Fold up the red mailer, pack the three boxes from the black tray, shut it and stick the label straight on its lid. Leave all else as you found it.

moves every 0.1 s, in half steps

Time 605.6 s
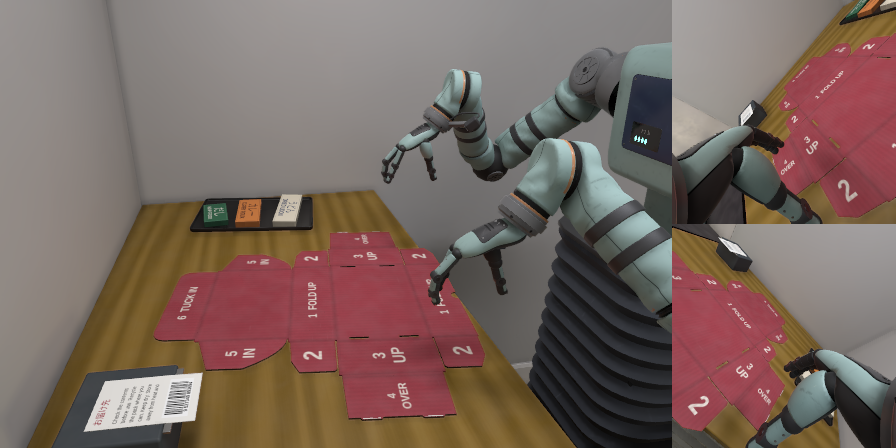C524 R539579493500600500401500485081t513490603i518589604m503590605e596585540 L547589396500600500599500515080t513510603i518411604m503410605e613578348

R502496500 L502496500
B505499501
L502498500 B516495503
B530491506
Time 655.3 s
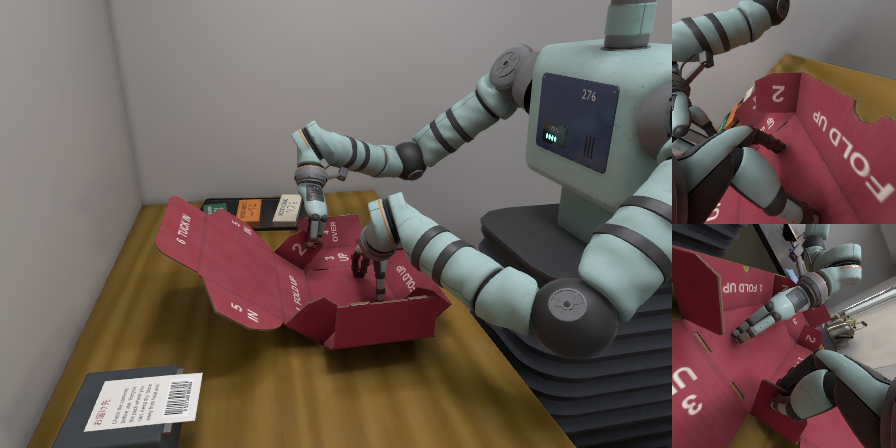C524 R489604463479598495523500403000t511532604i518542605m506542604e543581529 L516617446499600502536502407080t514507603i518416606m507413605e569579367

R536526507e528526509 Lt499497500m496498501
R530532507 Lt499496501m497498501
R522532505 Lt500495501
L496520498m497499502
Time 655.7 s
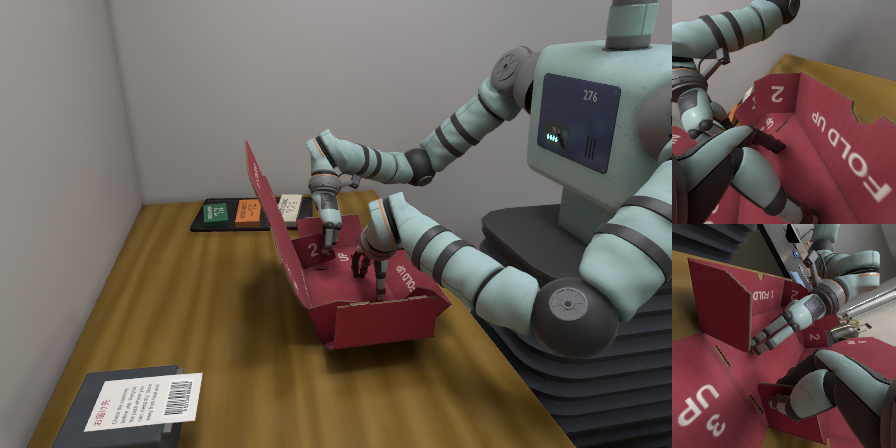C524 R495609464479598495524500403000t513532604i518542605m506541604e549585532 L516617446499600501536502407080t513507603i518415606m506412605e568579367

Li500497499m496499502
Lm496500502
R496500502500500500500 L496500500500500500500i500498499m495500501
Lm495500501
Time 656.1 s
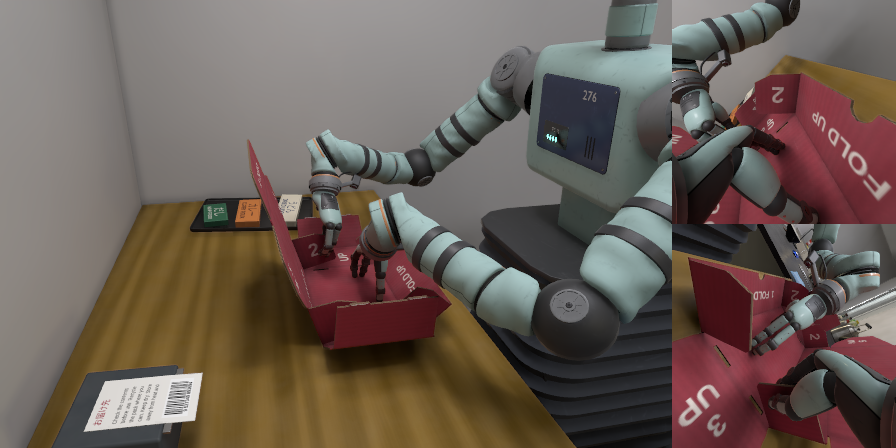C524 R494608464479598495523500403000t513532604i518542605m506542604e549586532 L516616446498600503536503407079t513505604i518415606m502412606e569580367

R498502500 Li500499500m497501500
R502504500 Lm501502500
hold
R504504502500502498500 L502506498t499497501m502502500
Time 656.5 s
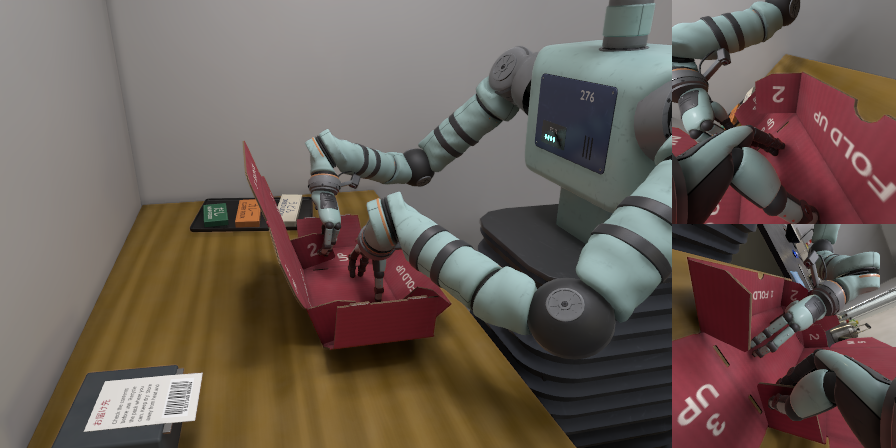C524 R494608464479598495523500403000t513532604i518542605m506542604e549586532 L515617446498600502536502407079t514505604i518414605m502412606e568579367

R508504504502506496500t506528485i497479489m498493497 L502516498m502502499
R512508504 L502520498m502502499
R512514506500502498500 Lt499496500m502502500
R512520506m500494497 Lt499496500
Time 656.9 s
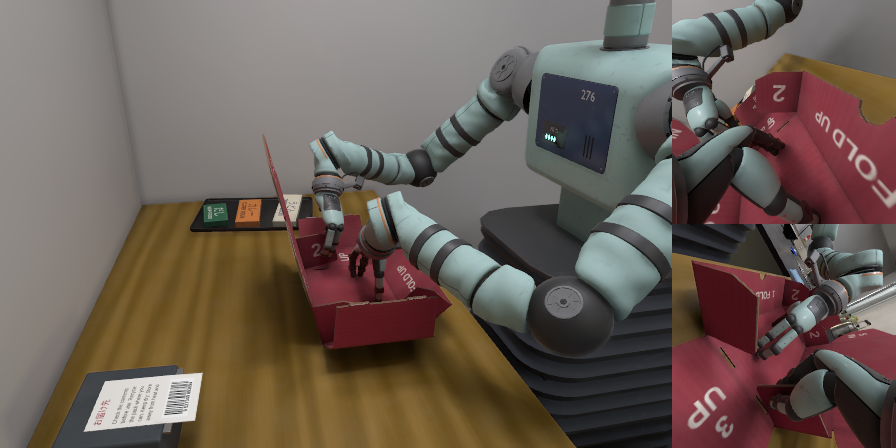C524 R496610466480598495520500402000t512533604i518542605m504542604e551586533 L515617446498600501536502407080t513507603i518413605m503413604e568579367

R510524504
R508520504 Lt498496501
R504512502
hold
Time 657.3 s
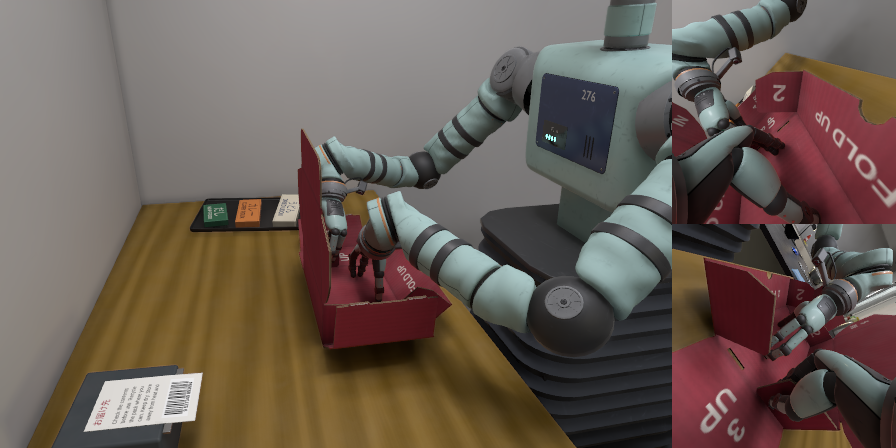C524 R497612466480598495521500402000t513533604i518542605m504543604e553588534 L515617446498600501536502407080t514507603i518413605m503413604e568579367

hold
Lm502502502
L502496490500502502500t499489502i500505500m501508501
L500454484498504508500t499485501i500511500m500513501
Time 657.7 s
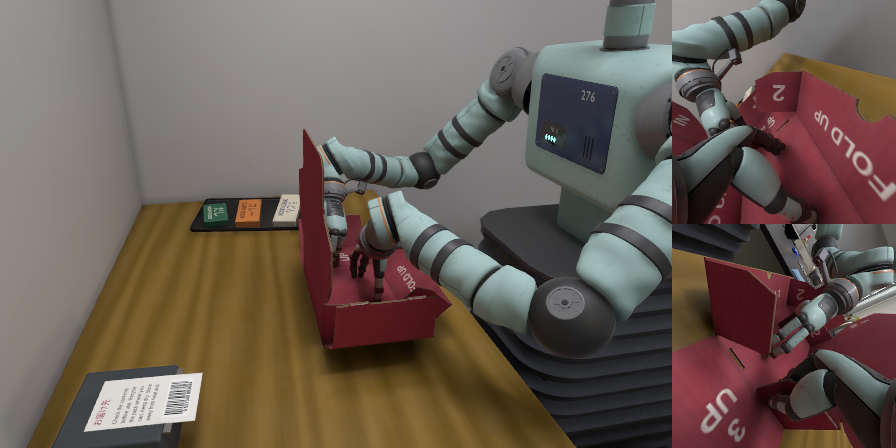C524 R497613466480598495521500402000t513533604i518542606m504543604e553588534 L515615445497600500535501407072t513501605i518417606m504417605e568579367

L497412480498506512500t500487500i500511500
L499396476496508512500t500491500i500511500m499512500
L505410460496508512500t500491500i500512500m500512500
L514436432496508514500t500493500i500512500m500512500
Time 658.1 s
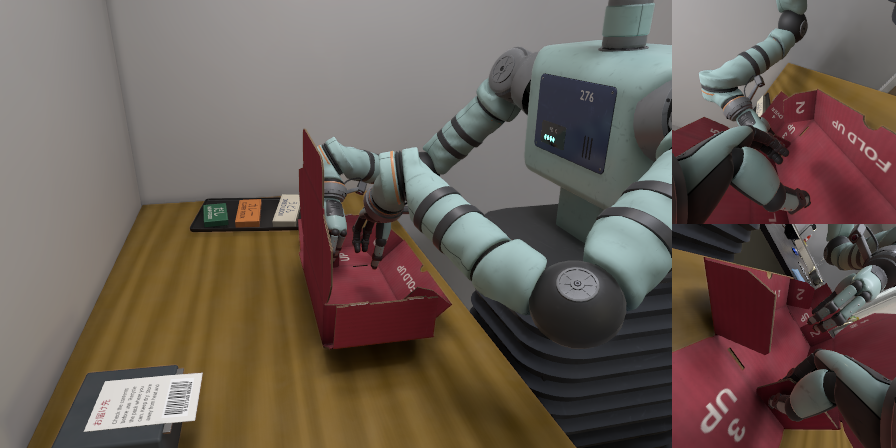C524 R497613466480598495521499402000t514533604i518542606m504543604e553588534 L515596438487599498530502405044t513488605i518432606m503433606e565569359

L519460410494508514500i500510500m500505500e540480429
L523476399494506512500t500496500i500505500m500505500e554486427
L527488401496506510500t500497500i500503500e564488430
L533498409496508510500t500495499i500504499m500503499e570490436
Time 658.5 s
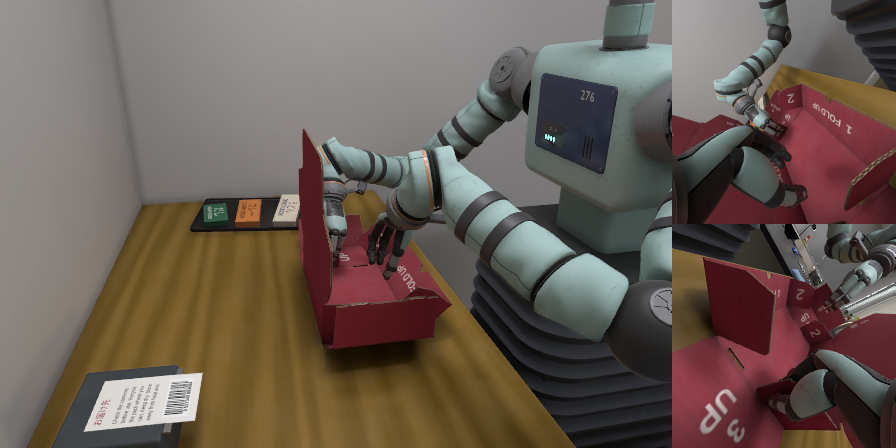C524 R497613466480598495521500402000t514533604i518542606m504543604e553588534 L520591417477597495525501403032t513484605i518439605m503439605e576566343

L540510435496506508500t501483496i500512497m500507498e565498452
L547526469496504504500t500499500i500501500m500501500e551512473
L548538495498504500500i500497501
Rt506527486i497478488 L548542505498504498500m500497501
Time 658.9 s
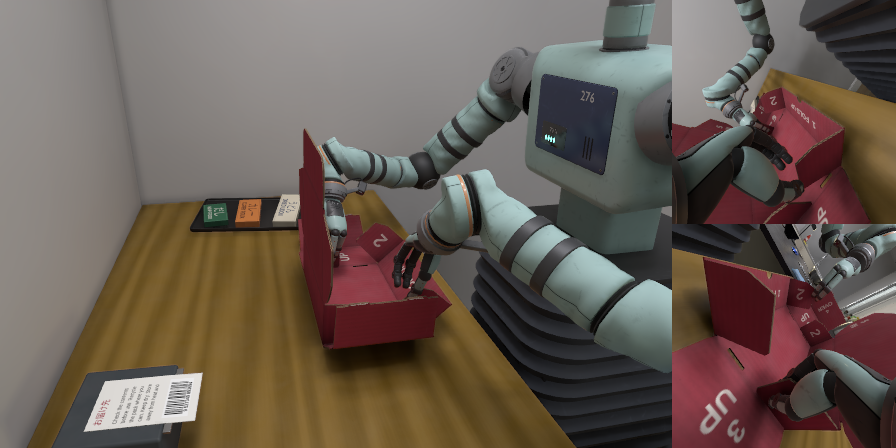C524 R497613466480598495521500402000t514533604i518542606m504543604e553588534 L530598411475597494521500402026t513479604i518441605m503441605e588568336

L538530505
L520514503500502500500
hold
hold
hold
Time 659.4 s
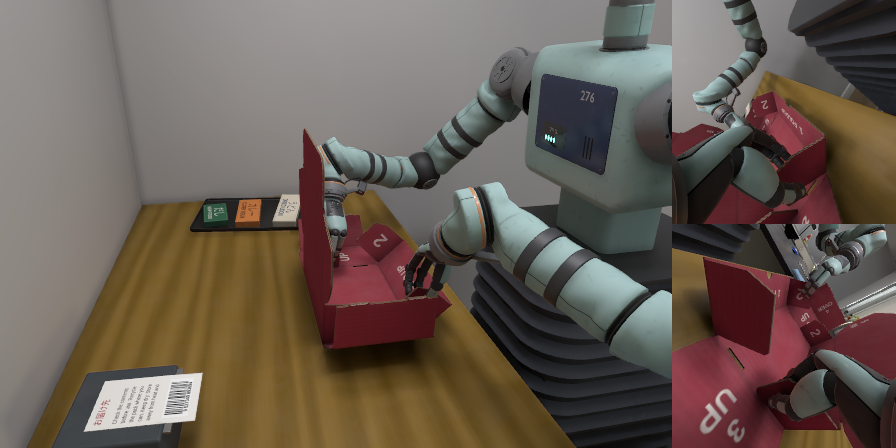C524 R497613466480598495521500402000t514533604i518542605m504543604e553588534 L533601411475597494520500402029t513482605i518440606m503440605e592570335

hold
hold
L502496502
hold
L502498502
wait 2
Lt500496500i500504500m500503500
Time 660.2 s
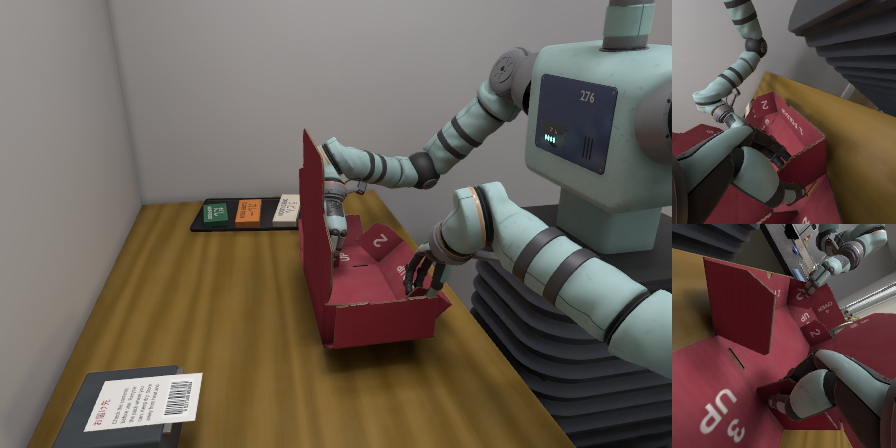C524 R497613466480598495521500402000t514533604i518542605m504543604e553588534 L533601411475597494520500402029t513482605i518440606m503440605e592570335

Lt500493500i500506500m500505500
Li500506500m500505500
Lt500494500i500506500m500505500
Lt500495500i500506500m500505500
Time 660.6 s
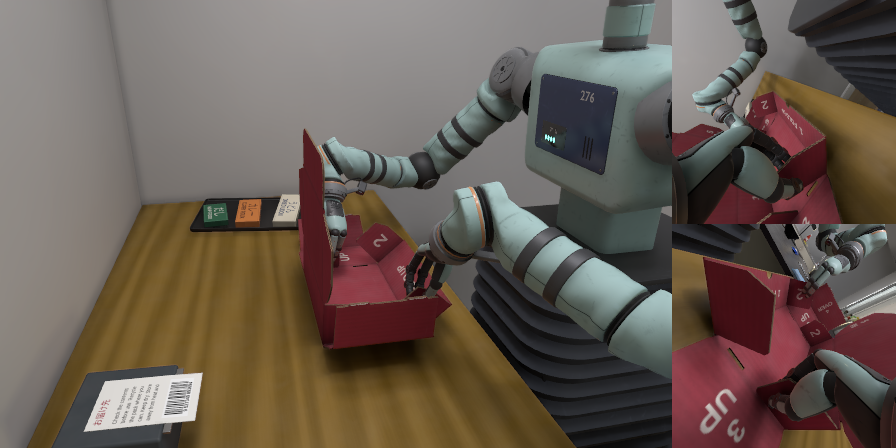C524 R497613466480598495521500402000t514533604i518542605m504543604e553588534 L533601411475597494520500402017t513475605i518446606m503445605e592570335

Lt500495500i500506500m500505500
Lt500495500i500506500m500505500
Lt500495500i500506500m500505500
Lt500495500i500507500m500505500
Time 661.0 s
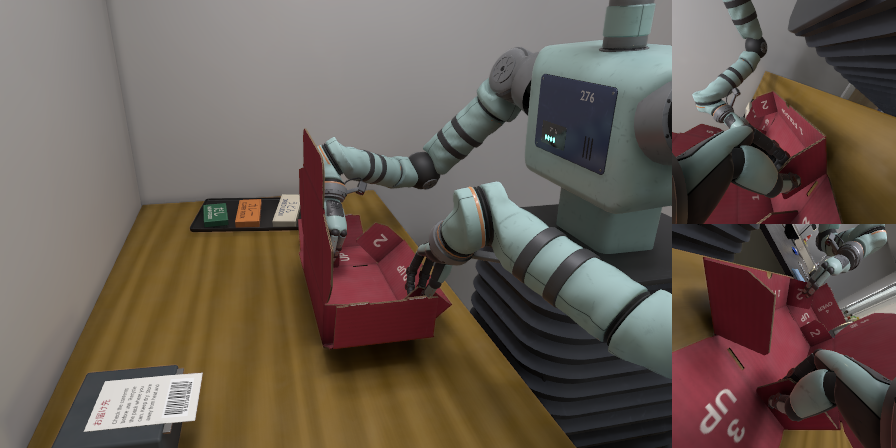C524 R497613466480598495521500402000t514533604i518542605m504543604e553588534 L533601411475597494520500402005t513470605i518453606m503451605e592570335

Lt500494500m500505500
Lt500498500i500502500m500506500
Lt500495498i500505498m500501499
Ri497477487m499494497 Lt501489495i499509496m500501498
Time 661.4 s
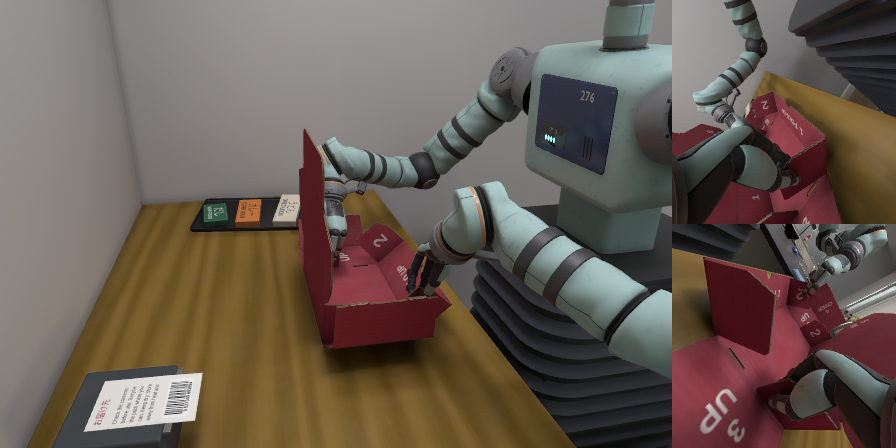C524 R497613466480598495521500402000t514533604i518542605m504543604e553588534 L533601411475597494520500402000t513468605i518455606m503456606e592570335

Lt502483493i499512495m500503497
Lt502482493i499512495
Rt506526487m501496499 Li499513495
L496498500
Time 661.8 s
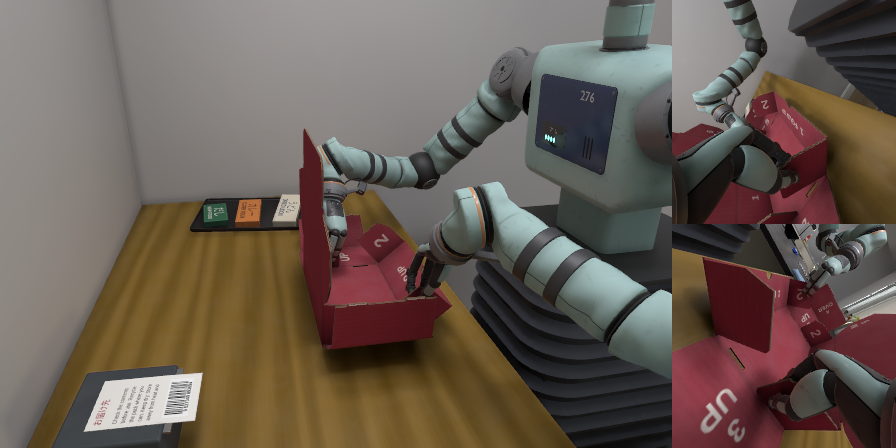C524 R497613466480598495521500402000t514533604i518542605m503543605e553588534 L533601411475597494520500402000t513466604i520456606m503455604e592570335

L482502498
Rm500495498 L470506495
L468510495
L468516495
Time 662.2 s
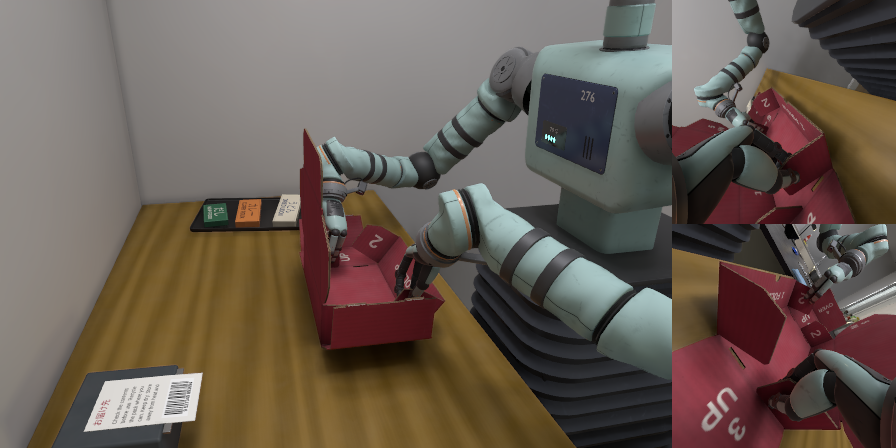C524 R497613466480598495521500402000t514533604i518542605m503543605e553588534 L528602411475597495520500402000t514466605i521457606m503455605e589570337

L470518495
R502504502500500506500 L472520497
R506506502497502520500 L474524497i495513494m501504498
R508508500495502530500 L482524498
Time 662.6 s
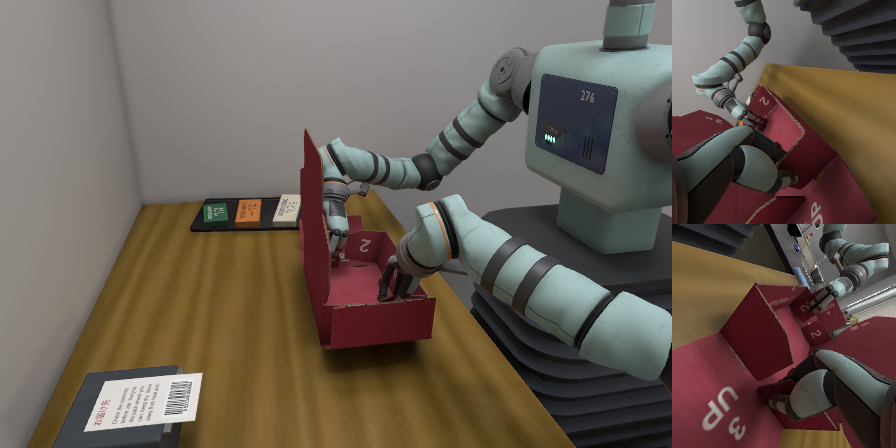C524 R497613466473596495520500402000t513533604i518542605m502543605e556590535 L521606410475597495520500402000t513466604i521457606m503455605e586571339

R508510500493500534500 L492520498
R508510498493500534500e560534492 L498516500
R506510498493500534500e560534488 L502512500
R506510496495500534500 Lt505483493
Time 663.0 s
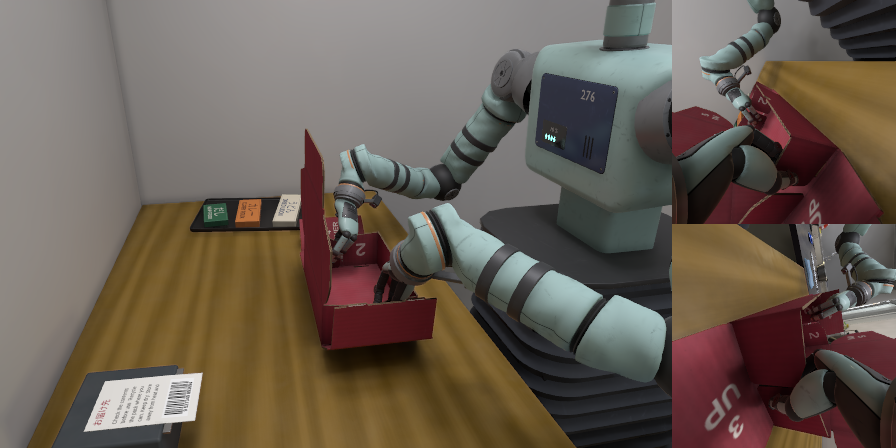C524 R498613466450586489520499402000t513532604i518541605m502543606e568596534 L520608410475597495520500402000t511467605i521458605m504455605e586573340

R506510496495500534500
R504510496493500536500
R504510494493500536500
R502510494495500528500
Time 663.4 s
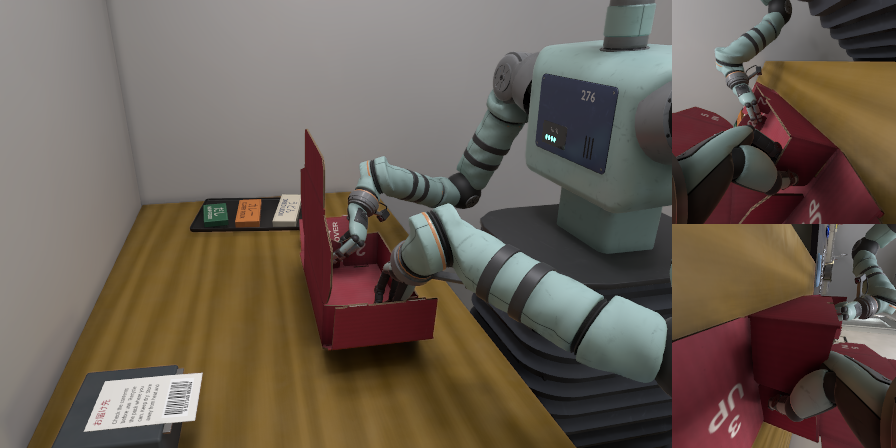C524 R499613465429569485520499402000t514531604i518541605m503542605e580601533 L520608410475597495520500402000t512467604i521458605m504455605e586573340

R500510498500500516500 Lt506482493i495513494
Rt502529485i498482490m501493495
hold
Lt506482493i493514493
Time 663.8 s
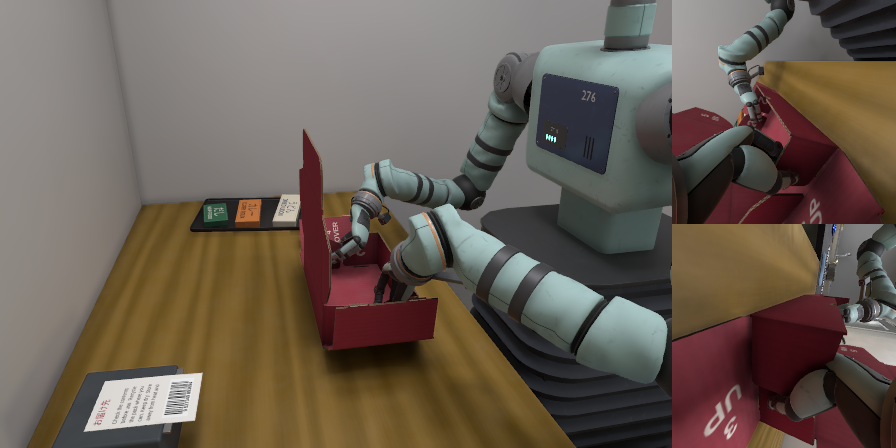C524 R499613465427567486519500402000t513532604i518541605m502541604e581602532 L520608410475597495520500402000t513467605i523458605m504455604e586573340

R500510502 Lt503490496i494509496m500502499
L502506498t500499500i500501500m500501500
Lt500501500i502499500m500499500
Lt500501500i502499500m500498500
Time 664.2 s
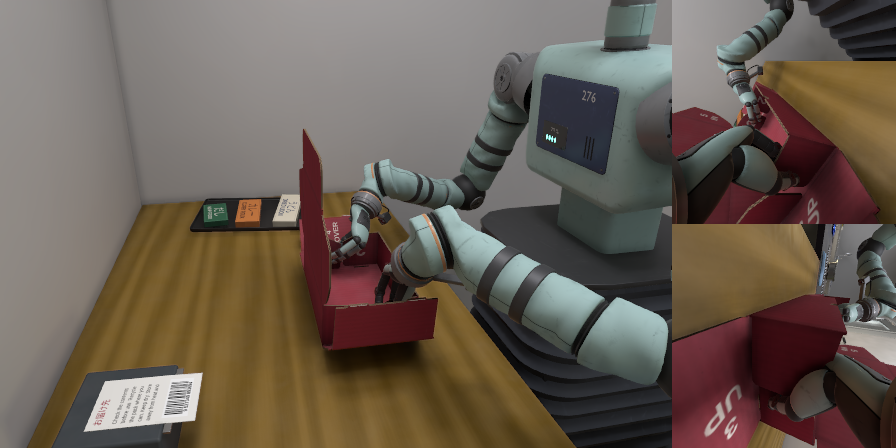C524 R499613465427567486519501402000t513532604i517541605m502541604e581602533 L520609410475597495520500402000t512469605i523456606m504455605e587573340

Lt500502500i501499500m500497500
Li502497500m500497500
Lt501507499i500487498m500491500
Lt501513498i497479497m500486500
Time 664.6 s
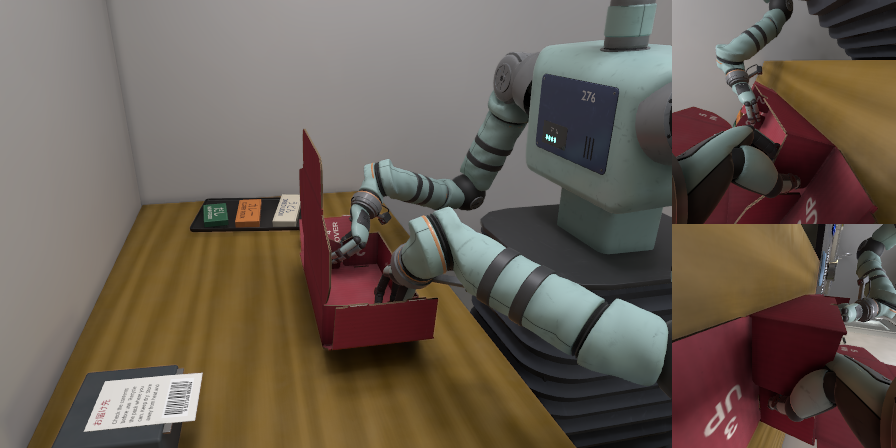C524 R499613465427567486519501402000t513532604i517541605m502541604e581602533 L520609409475597494520500402006t512472605i523455606m504451604e587573340

Lt501517499i496477497m500483501
Lt500518500i498481500m500482501
Lt500511500i497489501
Lt500505500i498496501m500495500
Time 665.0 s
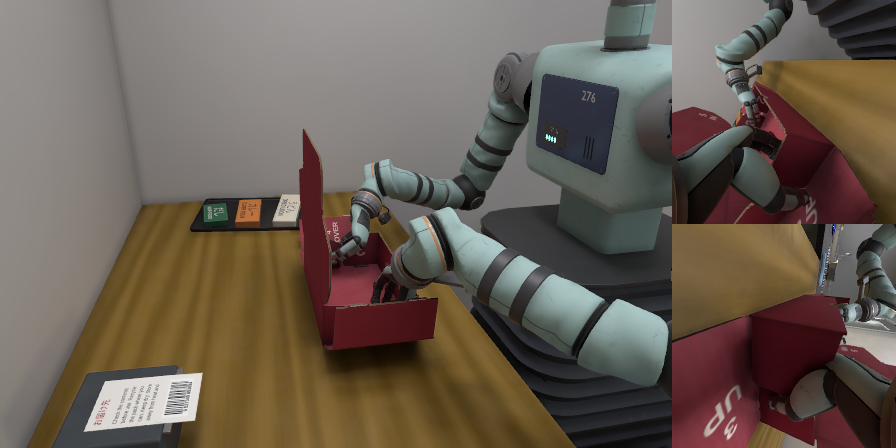C524 R499613464427567486519501402000t513532604i517541605m502541604e581602533 L520609409475597494520500402046t513490604i520431605m504431605e587573340

Lt500501500
hold
hold
L500496502
hold
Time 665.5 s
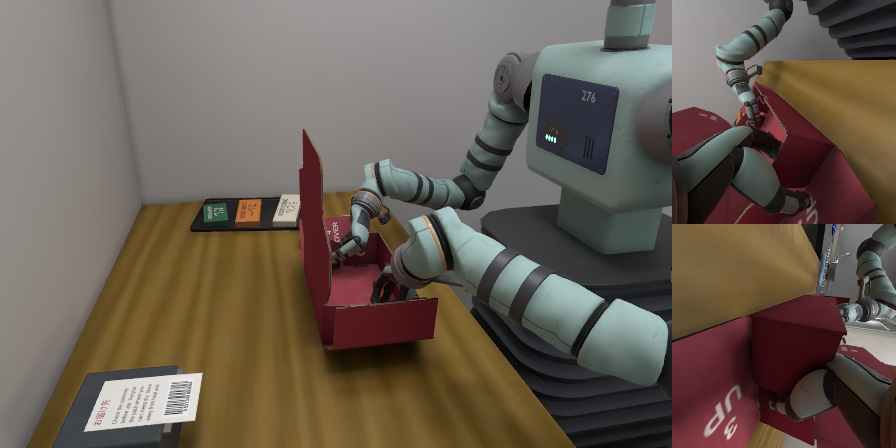C524 R499613464427567486519501402000t513532604i517541605m502541604e581602533 L520609409475597494520500402048t513491604i518430605m504430605e587573340

hold
L500476500504502500500e500496498
L494434494512504500500e496478486
L490402490518504503500
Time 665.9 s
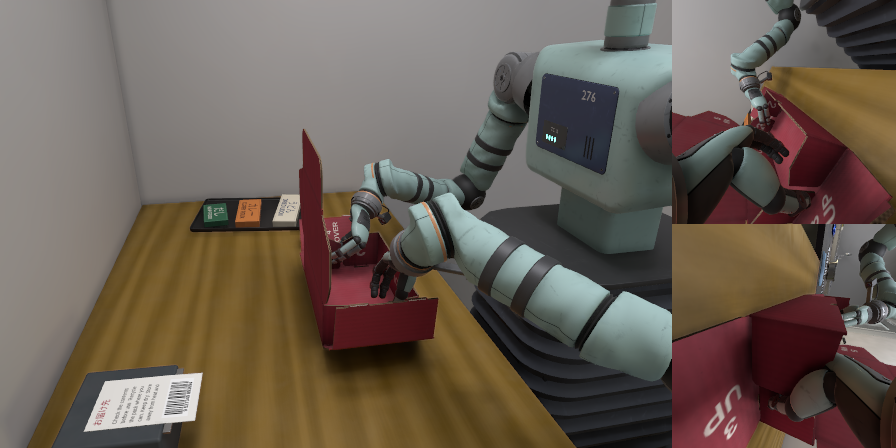C524 R499613464427567486519501402000t513532604i517541605m502541604e581601533 L519600408474597501518506402048t513491604i518430605m504430605e586571339

L490392488520506503500
L489404472520506503500
L484430440522506503500
L480458411524506503500e537492477
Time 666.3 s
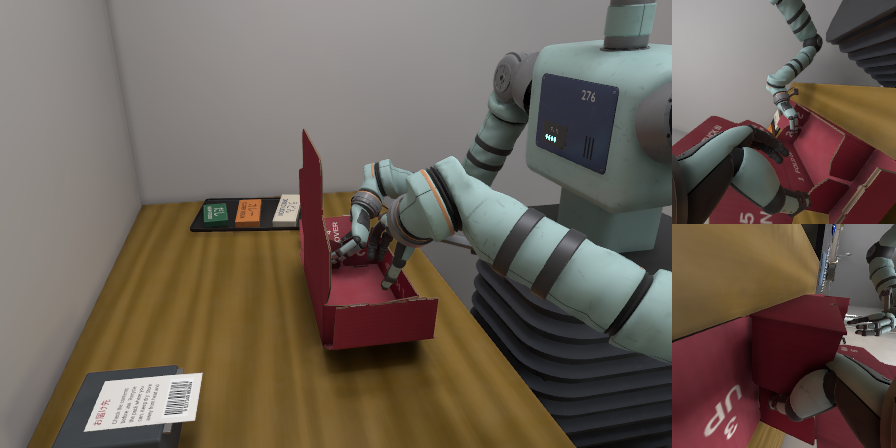C524 R499613465427567486519501402000t513532604i517541605m502541604e581601533 L516582399472595517514522403048t513491604i518430605m504430605e588562332

L483482397522506505500e538506485
L489502394520506505500
L495518396520506503500
L498524416516504502500
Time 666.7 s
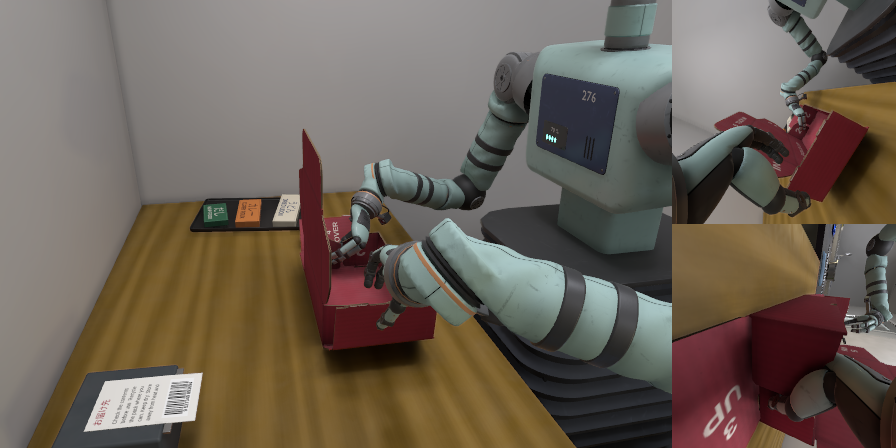C524 R499613464427567486519501402000t513532604i517541605m502541604e581601533 L514583377471590534508537408048t513491604i518430605m504430605e596564330

L501514460
L502504492500500500500
hold
hold
